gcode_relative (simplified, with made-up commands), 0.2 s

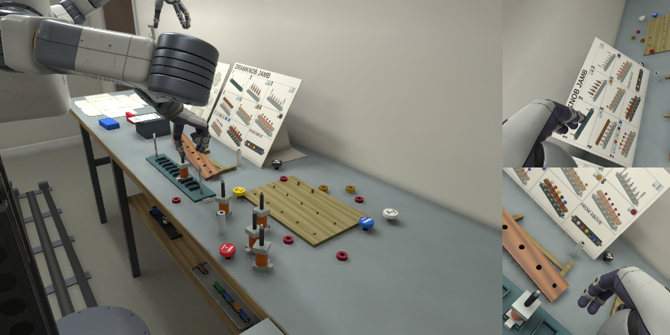R 412 -112 130, -1 1 -100, 96 29 -1, 42, tips 15 18 124, 24 75 125, 6 75 125, -10 41 66, -22 39 59. L 511 377 432, 0 0 -100, -77 64 0, 96, tips 15 12 123, 21 -106 124, 4 -106 125, -13 -107 122, -28 -104 102. Base. Camera 148 -1027 509, 40 81 -42, 90 -44 -1

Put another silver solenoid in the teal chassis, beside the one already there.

T1 G91 G1 X6.1 Y-42.5 Z5.7 A-0.3 B-0.5 C4.9 S41.8
